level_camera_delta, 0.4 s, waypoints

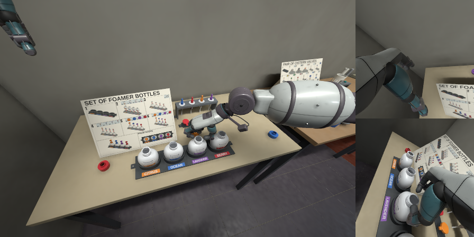R 101 465 352, -3 100 3, -99 -3 12, 24, tips 24 27 133, 25 89 135, 8 54 89. L -431 79 390, 0 100 -2, 72 -1 -70, 119, tips 21 14 152, 30 -130 154, 6 -130 154. Base. Head -14 44. Camera 581, 0 69 72, 100 0 0

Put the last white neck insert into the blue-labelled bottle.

R508452586497551501506t500496502i499504501m500500503 L500500500 B500500500
